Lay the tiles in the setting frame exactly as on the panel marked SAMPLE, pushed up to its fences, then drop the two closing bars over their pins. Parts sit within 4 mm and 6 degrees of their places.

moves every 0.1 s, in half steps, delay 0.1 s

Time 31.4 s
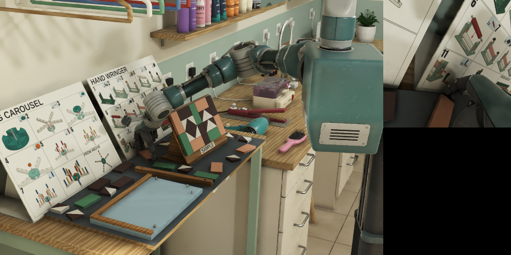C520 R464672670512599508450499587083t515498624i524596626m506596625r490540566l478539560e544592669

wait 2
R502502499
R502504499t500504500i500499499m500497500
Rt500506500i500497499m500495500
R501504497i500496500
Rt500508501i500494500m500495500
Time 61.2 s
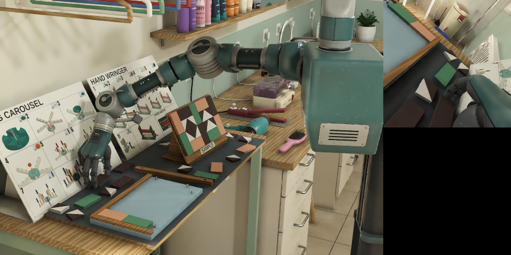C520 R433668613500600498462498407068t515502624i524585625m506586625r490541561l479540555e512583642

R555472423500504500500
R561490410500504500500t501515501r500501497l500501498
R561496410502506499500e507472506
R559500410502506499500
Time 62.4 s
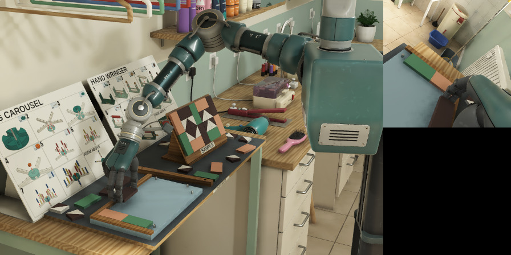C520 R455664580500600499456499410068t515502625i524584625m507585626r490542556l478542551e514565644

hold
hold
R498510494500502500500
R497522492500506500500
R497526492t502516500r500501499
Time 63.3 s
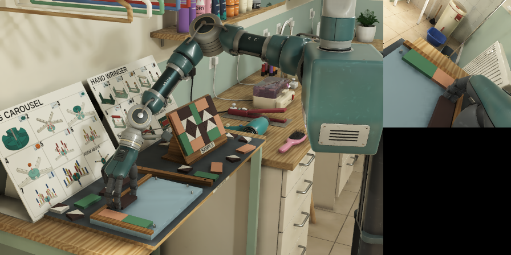C520 R454669579500600499453499412068t517502625i524585626m507585626r490543556l478542551e512569642

R496500501t500512500i499494500m500495499
R498500501t500504500i500498500m500498500
R503500501t500499500i500501500m500501500
R506500500t500499500i500501500
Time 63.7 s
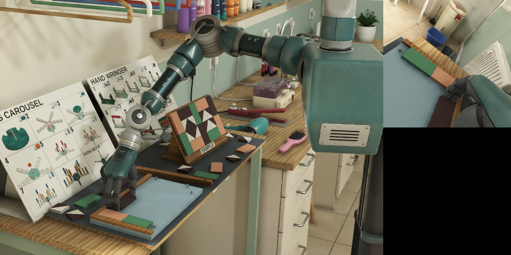C520 R453669580500600499453499412068t517502624i524585626m507585625r490543556l478542551e512570642

R506500500t500498500i500502500m500502500
R508498499494500502500t500498500i500503500m500502500
R508494499488500507500t500497500i500504500m500504500
R508490499482500509500t500499500i500506500m500507500r500499502l500499502
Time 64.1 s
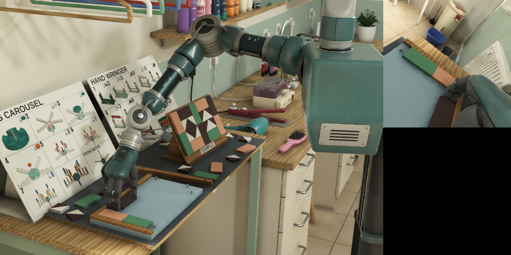C520 R454669580499600497453497412073t516499624i524587626m507587626r490543556l478542551e513570644

R508490497484500510500r500498503l500499503
R500494489489500506500t499502500m500503500r500498506l500499503
R492496477t499502500
R485500471t499502500l500500502
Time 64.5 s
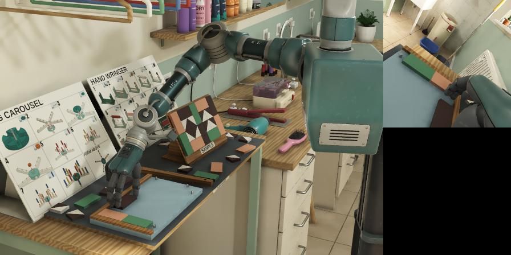C520 R454668580493599487453485413080t516498624i524593626m507594626r490541559l478541554e518576651

R485498471r500500502
R490498478r500500502l500500502
R495498487r500500502
R499498492l501500502
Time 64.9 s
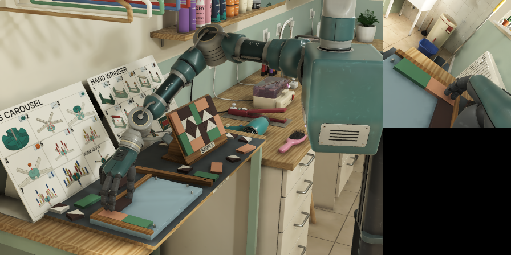C520 R451668575494599487453485413079t516499624i524593626m507594626r490540563l478540556e515577647

Rr500500501
hold
Rt500503501l500499501
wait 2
R505494502t500504501
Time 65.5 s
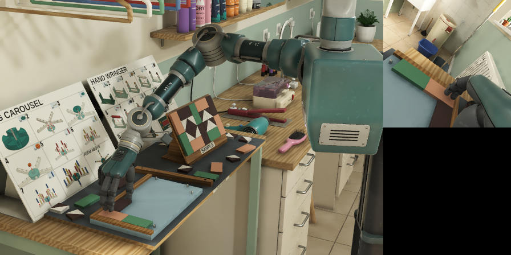C520 R451667574493599487453485413080t515498624i524593626m507594626r490540565l478540558e515577646

R507488508500502500500
R513472517500508500500t499504500
R519462523500518500500t499501500i500498500m500498500r500500502l501500501
R528470535500528500500t500505499i500492500m500492500
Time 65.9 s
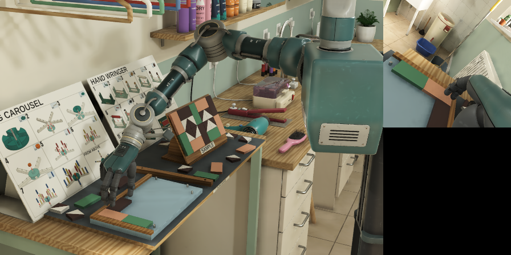C520 R452664577493599487450485415076t515502625i524593626m507594626r490540565l478539558e516574648

R532486541502532499500t500509500i500489500m500488500r500500501
R528498537502528499500i500489500m500488500
R519500523500520500500t500509500i500496500m500495500
R514500516500516500500t500502500i500496500m500496500
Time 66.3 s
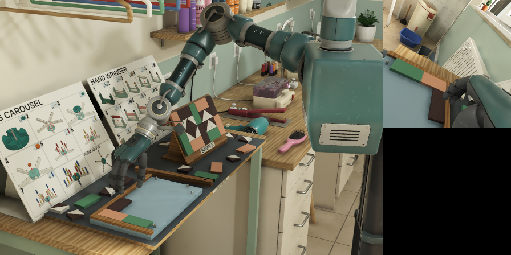C520 R458661584490599489434485426056t515510625i524581626m507581626r490540566l479539559e520561650

R514498514500514500500t500502500
R514498516501514502500t500498500i500499500m500499500e514498514
R519500523500518500500t500504499i500498499m500497499r500500499e523508528
R528500537502528499500t500501500i500499500m500499500r500500501e536512540
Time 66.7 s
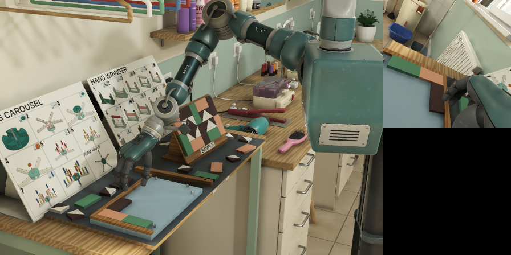C520 R460661588488599489427484434052t515512625i524579626m507579626r490540566l479539559e522558651

R534498545502536499500t500502500i500498500m500498500r500500501e544510544
R537498548500540500500t500501500i500500501m500501500r500500501e549518546
R535498549500540500500e554526548
R535500549500538500500i500501500r500500499e558538549
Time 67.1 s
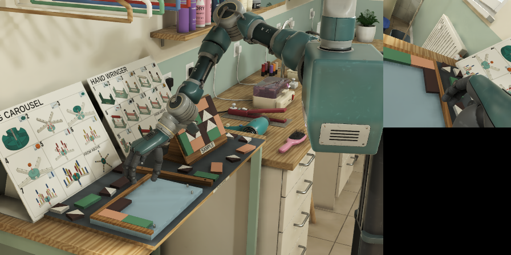C520 R466661598487599493412485455048t515515625i524578626m506578625r490540567l479539559e530561660

R534500547500538500500e565546551
R534500547500538500500e565548544
R534500547502538499500e566548540
R534500547502538499500e566548535
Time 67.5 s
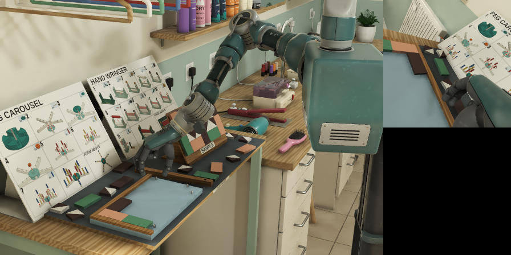C520 R473661609485599496403485480048t515515624i524579626m507579625r490540566l479539559e543569670

R535498549500540500500e562546529
R535500549500540500500
R533498550500540500500e552530515
R532500548500538500500e545524511
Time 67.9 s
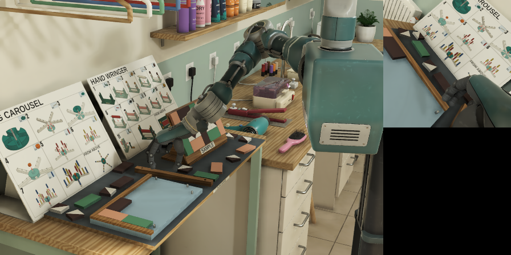C520 R480661619485599501401485508048t515515624i524579626m507579625r490540566l479539559e555578676

R535500549500538500500e539514509
R534498547500538500500e530502506
R534500547502538499500
R532500546504538494500
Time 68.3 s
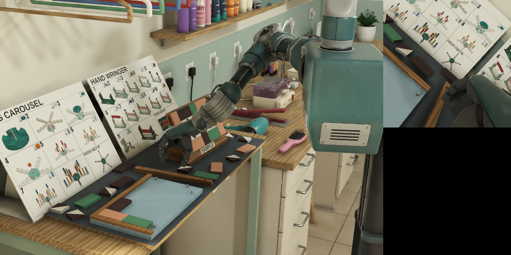C520 R487661630486599504407485534048t515515624i524579626m507579625r490540566l479539559e563581678

R528500541506536487500
R522498537508532480500
R518504532506528476500
R515514529506524476500
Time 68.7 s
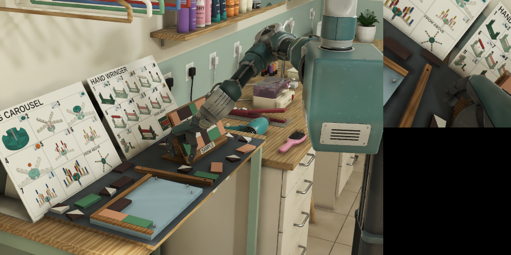C520 R493661639498599510417492555048t515515624i524579626m507579625r490540566l479539559e564580678

R513516519505518483500
R507510508
R504502501501502497500
hold
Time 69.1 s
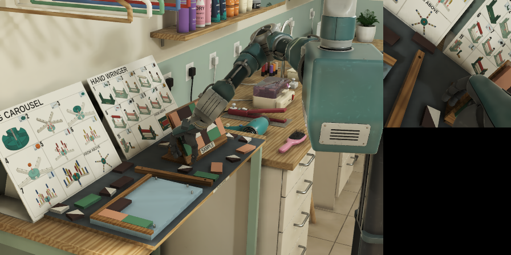C520 R495664643508599512423499564048t515515624i524579626m507579625r490540566l479539559e561580677

R501498497
R501510496
R499532496
R501544497e481508494
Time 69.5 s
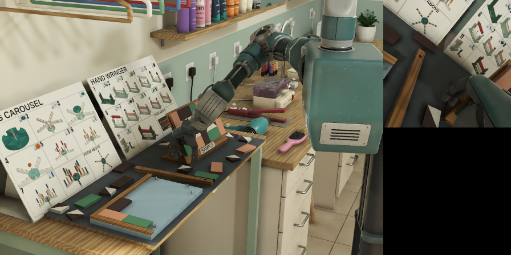C520 R495665643509599512423499563048t515515624i524579626m507579625r490540566l479539559e560581677

R501538497
R501526497
R503520497
R502512499
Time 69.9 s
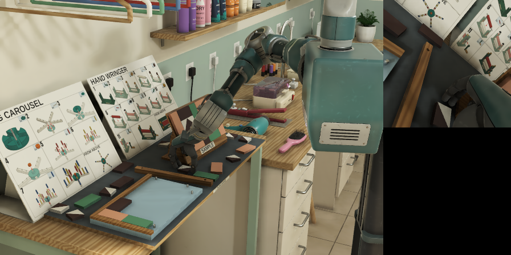C520 R495672643508599512423499563048t515515624i524578625m507579625r490540566l479539559e557582676

hold
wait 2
R504508499
R506506498t500503500i501498500m500497500
Rt500505500i501496500m500495500
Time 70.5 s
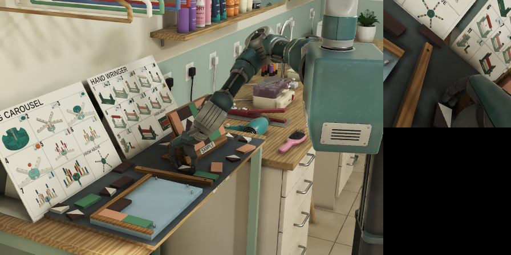C520 R495673643508599512423498564048t515515624i523578625m507579625r490540566l479539559e556583676

hold
Rt500505500i500495500m500495500
Rt500505500m500495500
Rt500505500m500495500
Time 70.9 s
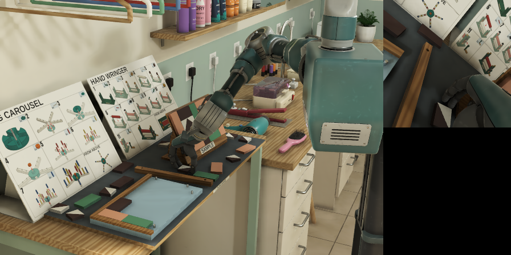C520 R495673643508599512423498564044t515516624i524577625m506574625r490540566l479539559e557583676

Rt500505500i500499500m500495500
Rt500506500m500495500
Rm500495500
Rt501502500i500499500m500499500
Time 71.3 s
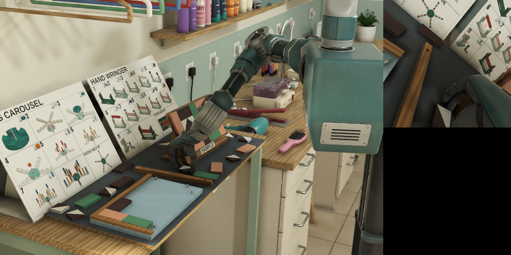C520 R495672643508599512423498564041t515517625i523578626m506568625r490540566l479539559e556583676

Rt501507499i500496500m500498499
Rt501512498i500494499m500496498r500500497l500500497
R504504499t501515497i500492499m499494498
R505488496r500500497
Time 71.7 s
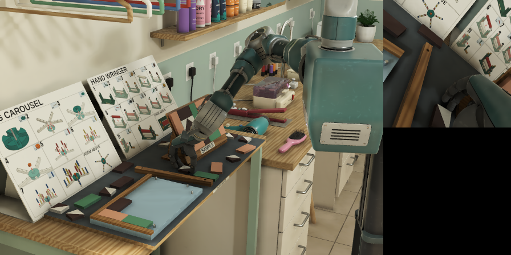C520 R495673643508599512423498564038t515519624i523577625m507567625r490540564l479539558e556583676

R502466493500498500500t501514497m500492497r500500497l501501498
R494444479500488500500i500497500m500490497r500500497l501501498
R487438464500474500500t499508499i500497500m500489497l501501498
R480456450500466500500m500488496r500500497l500500498
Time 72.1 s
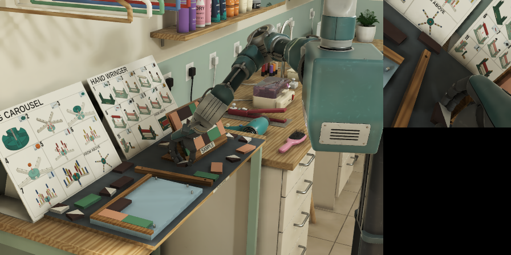C520 R494665640508599512419499559028t516525623i523570625m506568626r490540561l479540555e558581677

R476478445500462500500t498504500i500501500m500490497l500500498e481488494
R474494441500460500500i500501500m500492496r500501497l500500498
R475496443500458500500t499502499i500503500m499494497l500501498
R477498442500460500500t499503499l500501499
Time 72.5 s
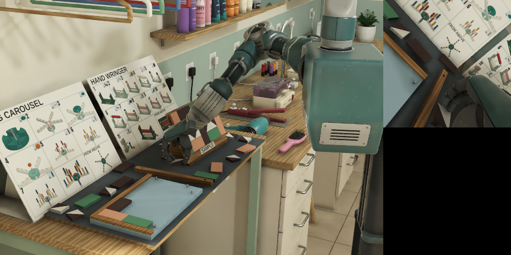C520 R488661630504599514406499535030t515523624i523570625m507566626r490540558l479541553e555579676

R478498444501460502500t499505499r499502500
R477500442501460502500l500500501
R477500442500460500500r500501501
R477498442500460500500t500505499r500500501e470490488
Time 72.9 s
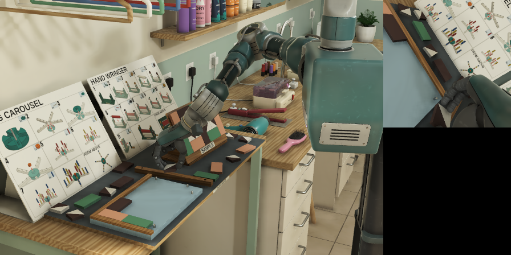C520 R483661618500599515400499507031t515522624i523571625m506566625r490542558l478541552e550579674

R477498442498460501500e469488486
R477498442498460501500e471488485
R478498444500460500500e471490485
R476498445501460502500t499506499i500499500m500494498r500500499e468488482
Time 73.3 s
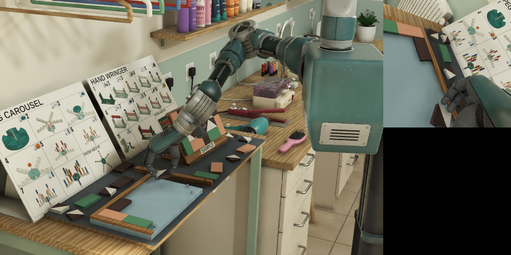C520 R478661607496599514402499479031t515522624i523571625m506566625r490542558l478541553e543577670

R477500442500460500500t499504499i500500501m501495498
R475500443500460500500
R475498443498460501500t499505500
R478498444498460501500t500506499i500499499m499494498
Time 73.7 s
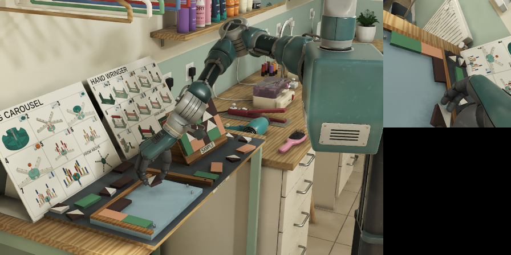C520 R472661596492599513412499452031t514522624i523571626m507566625r490542558l478541553e535574665

R478498444500460500500t500505500m499495498
R476498445501460502500i500500499e463488469
R476500445500460500500i500501500r500500501e462490465
R478500444500460500500t500506499m500494498e460492461
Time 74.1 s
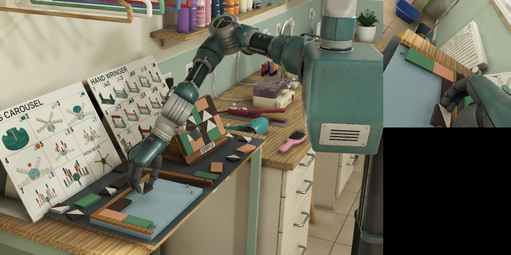C520 R467661584489599510430499429031t514522624i523570625m506566625r490542558l478541553e526571659

R476500445500460500500t500507499i500499501m500493498r500500499e462488461
R480508450498464501500t500508498i500498500m500493497r500501498l500500499e464502460
R481514460499470503500t500509498m500492497e471508466
R491512476501482502500t500510498i500498499m500491496e482508479
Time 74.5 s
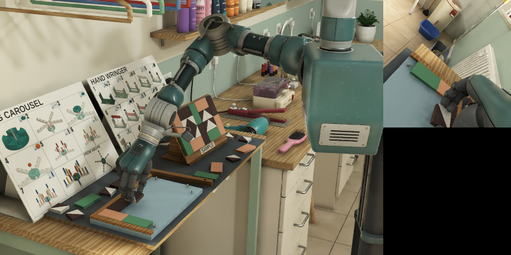C520 R461662574487599506451499413030t515523624i523570625m506566626r490542557l478541552e518570650

Rt500510498l500501499
Rt500508499
Rt499503499i500502500m499493497
Rt499502500i500503501l501499501
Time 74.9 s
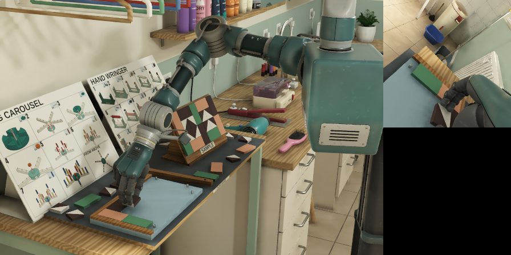C520 R460663572486599506456499410029t515523624i523568624m507566626r490543557l478542551e516571648

Rr500500501
Rt500504499m500495498
R504500494t500506499r500499502l501500501
hold
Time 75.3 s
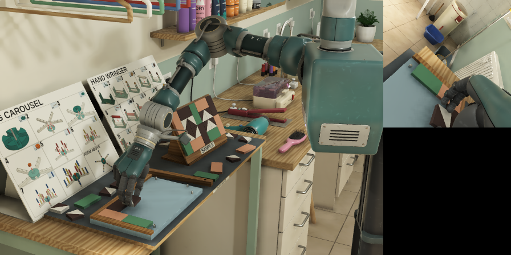C520 R460663572486599506456499410032t514521624i523571625m506565625r490543557l478541552e516571648

hold
hold
R502514495500514500500e502528506
R501526491500526500500e503556509
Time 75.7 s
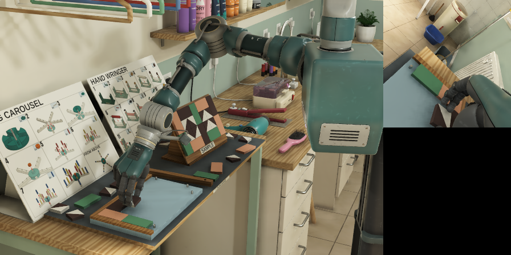C520 R460664572486599506455499411031t514522624i523571625m506566625r490542559l479541553e516571648

R500530494500522500500m500494498
R499520498t500504499m500495498
R496508499
R496508501m500496499
